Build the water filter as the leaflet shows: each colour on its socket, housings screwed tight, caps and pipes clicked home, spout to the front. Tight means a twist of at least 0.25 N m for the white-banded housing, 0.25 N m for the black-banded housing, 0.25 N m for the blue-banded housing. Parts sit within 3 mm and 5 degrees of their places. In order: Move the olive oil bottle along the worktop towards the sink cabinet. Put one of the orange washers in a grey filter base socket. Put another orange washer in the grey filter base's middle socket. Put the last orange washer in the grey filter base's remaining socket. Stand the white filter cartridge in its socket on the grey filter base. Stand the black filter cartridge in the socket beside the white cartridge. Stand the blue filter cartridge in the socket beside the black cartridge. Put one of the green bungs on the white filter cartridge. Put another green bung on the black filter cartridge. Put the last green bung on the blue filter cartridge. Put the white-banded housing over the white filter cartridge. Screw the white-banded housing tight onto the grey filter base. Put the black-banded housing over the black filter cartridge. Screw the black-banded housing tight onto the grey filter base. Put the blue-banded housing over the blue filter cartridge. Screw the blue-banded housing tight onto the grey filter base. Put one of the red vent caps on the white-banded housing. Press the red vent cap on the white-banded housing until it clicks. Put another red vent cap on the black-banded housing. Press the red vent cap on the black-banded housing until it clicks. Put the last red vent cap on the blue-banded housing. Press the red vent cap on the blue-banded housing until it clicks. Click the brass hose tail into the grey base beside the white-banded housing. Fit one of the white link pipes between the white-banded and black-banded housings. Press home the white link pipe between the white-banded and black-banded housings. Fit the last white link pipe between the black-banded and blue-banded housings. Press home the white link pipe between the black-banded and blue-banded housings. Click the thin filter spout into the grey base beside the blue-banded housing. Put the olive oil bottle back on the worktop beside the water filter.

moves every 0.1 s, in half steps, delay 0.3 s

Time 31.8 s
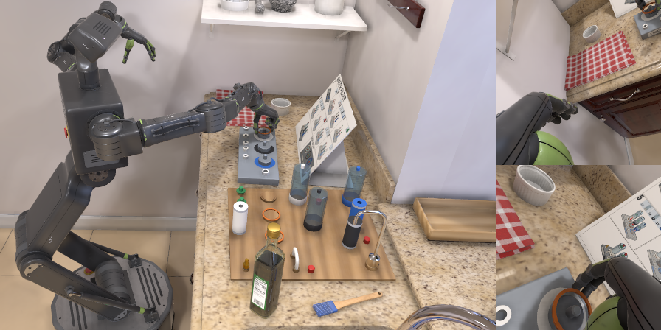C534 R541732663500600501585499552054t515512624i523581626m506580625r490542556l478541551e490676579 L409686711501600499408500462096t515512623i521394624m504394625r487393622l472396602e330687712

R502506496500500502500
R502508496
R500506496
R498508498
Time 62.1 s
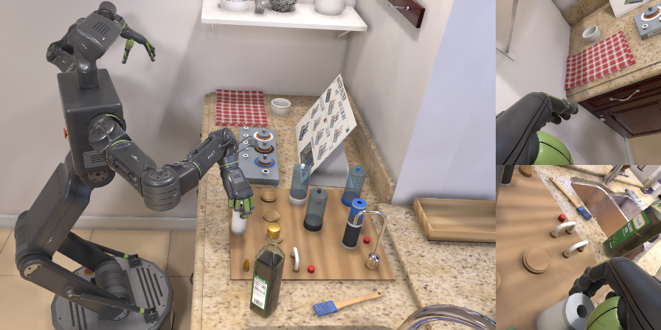C534 R517725527500600501553500415038t515517624i524570625m506570625r490540565l479539559e465674482 L409686710501600499408500462096t515512623i521394624m504394625r487393622l472396602e330687712

R500494500l501501498
R500478502500496500500t501520496r500500497l501501498
R501458508500492500500t501521495m500489496r500500497l500500498
R504448528500484500500t501522495i498490497l500500498
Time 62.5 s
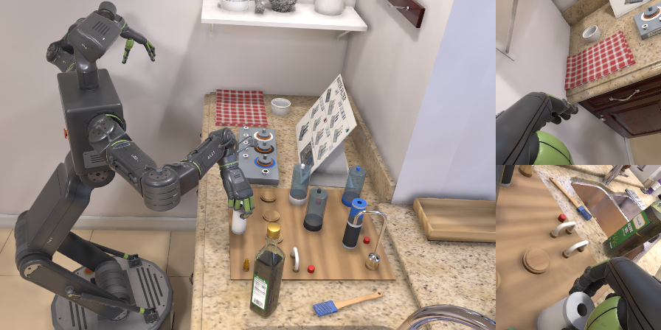C534 R517724527500600501553500415036t515518625i524570625m506570626r490540561l479540555e465674482 L409686710501600499408500462096t515512623i521394624m504394625r487393622l472396602e330687712

R510446553500478500500r500501497l500500498e524466522
R516452581500472500500i498489497m500488496l500501498e539452541
R519458603500466500500e548448557
R522466617500462500500e551452567
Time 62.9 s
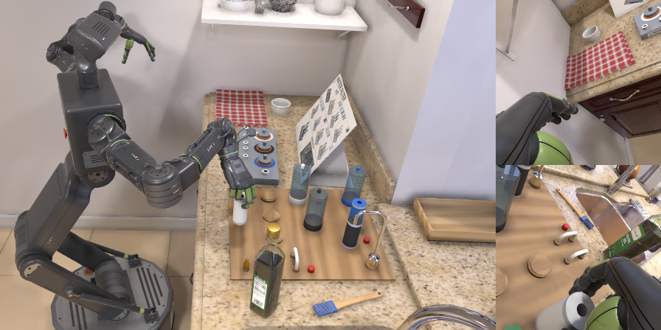C534 R518714533501600501562500421036t515519624i524570625m506570626r490540558l479541553e467670485 L409686710501600499408500462096t515512623i521394624m504394625r487393622l472396602e330687712

R522472619500462500500r499502499e549458573
R522478617502464500500e543464573
R522480619502462500500e539466575
R520484619502462500500
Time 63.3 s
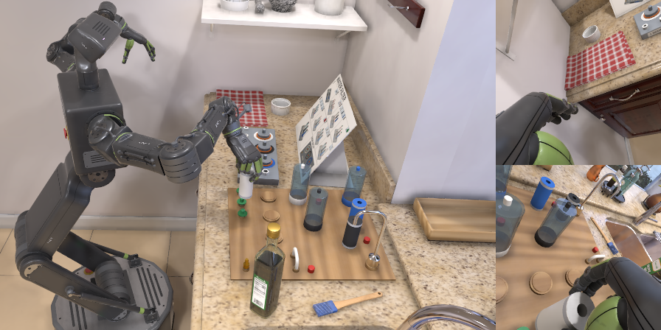C534 R522707557500600500581500441036t515519624i524570625m506569626r490541556l478541551e478660499 L409686710501600499408500462096t515512623i521394624m504394625r487393622l472396602e330687712

R520484619502462498500
R522486619502462498500
R522488617502464498500e524488583
R522490617502464500500e520492585
